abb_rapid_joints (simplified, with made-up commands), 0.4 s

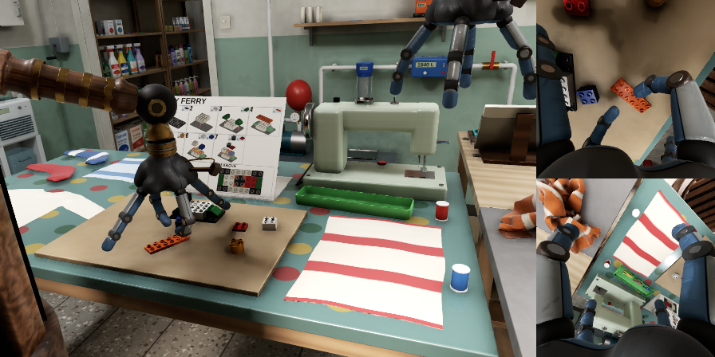R joints -40 47 84 96 -47 -99 -141, 648 -362 1102, 0 0 -100, 0 100 0, 195, tips 0 -110 179, 109 0 179, 0 109 179, -109 0 179. L joints 80 28 -127 89 23 -72 113, 436 172 802, 0 0 -100, -35 -94 0, 42, tips 0 31 163, 143 0 160, 0 -30 163, -146 0 158. Torso joints 677. Camera -168 -441 1225, 81 48 -35, 49 -87 -5
T_ROB_R: MoveAbsJ [-39.7,46.9,84.1,96.4,-47.3,-98.5,-141.0], v10, fine, tool0;
T_ROB_R: g_MoveTo 195.4;
T_ROB_R: Set_thumb [0.0,-109.6,178.9];
T_ROB_R: Set_index [109.4,0.0,179.0];
T_ROB_R: Set_middle [0.0,109.4,179.0];
T_ROB_R: Set_ring [-109.4,0.0,179.0];
T_ROB_L: MoveAbsJ [79.8,28.2,-127.3,88.7,23.1,-72.2,112.9], v10, fine, tool0;
T_ROB_L: g_MoveTo 41.8;
T_ROB_L: Set_thumb [0.0,31.1,162.8];
T_ROB_L: Set_index [143.0,0.0,160.3];
T_ROB_L: Set_middle [0.0,-30.3,163.1];
T_ROB_L: Set_ring [-145.8,0.0,157.7];
Set_torso [677.3];

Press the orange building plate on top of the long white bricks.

T_ROB_L: MoveAbsJ [79.5,27.8,-127.3,86.9,22.9,-70.9,112.5], v20, fine, tool0;
T_ROB_L: g_MoveTo 41.9;
T_ROB_L: Set_thumb [0.0,31.4,163.1];
T_ROB_L: Set_index [147.1,0.0,156.2];
T_ROB_L: Set_middle [0.0,-30.3,163.3];
T_ROB_L: Set_ring [-146.8,0.0,157.1];
